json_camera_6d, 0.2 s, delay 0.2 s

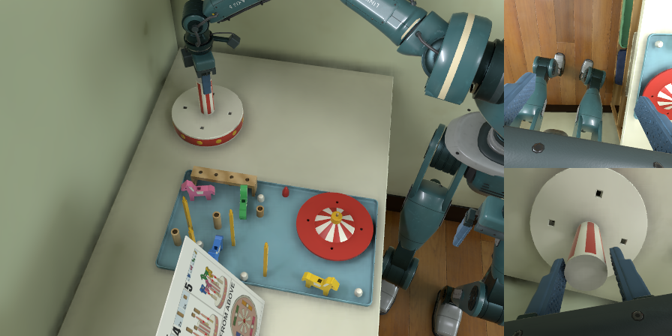R -125 -225 1309, 1 56 83, 30 79 -54, 48. L 425 147 885, 1 58 82, -91 -33 24, 110. Base. Camera 1870, -1 -58 -82
{"right": {"position": [-0.125, -0.225, 1.309], "rotation": [0.953, -0.255, 0.163, 0.302, 0.787, -0.538], "gripper": 0.048}, "left": {"position": [0.425, 0.147, 0.885], "rotation": [-0.404, 0.748, -0.526, -0.915, -0.327, 0.238], "gripper": 0.110}, "base": [0.000, 0.000, 0.000]}

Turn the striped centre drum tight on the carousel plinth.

{"right": {"position": [-0.126, -0.226, 1.309], "rotation": [0.901, -0.363, 0.237, 0.433, 0.747, -0.504], "gripper": 0.048}, "left": {"position": [0.425, 0.146, 0.885], "rotation": [-0.404, 0.748, -0.526, -0.915, -0.327, 0.238], "gripper": 0.110}, "base": [0.000, 0.000, 0.000]}
